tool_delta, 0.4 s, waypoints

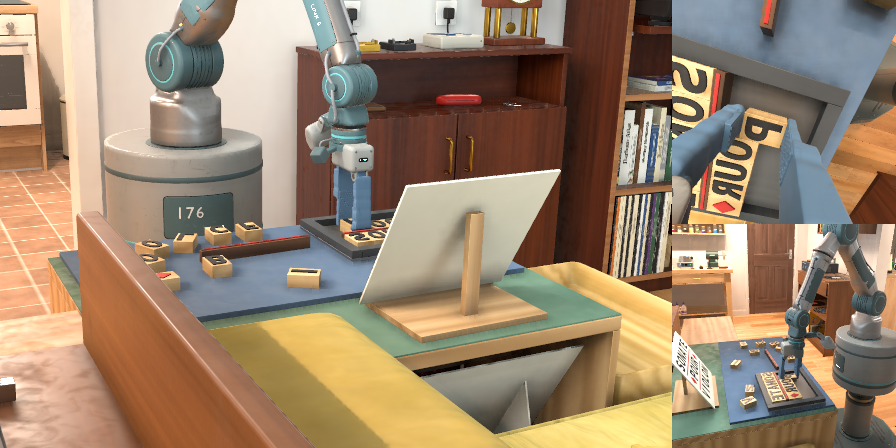R 29 476 1693, 0 100 0, -44 0 90, 49. Base. Camera 515, 1 28 96, 100 -2 0

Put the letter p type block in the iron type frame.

R499501498500500500515 B500500500
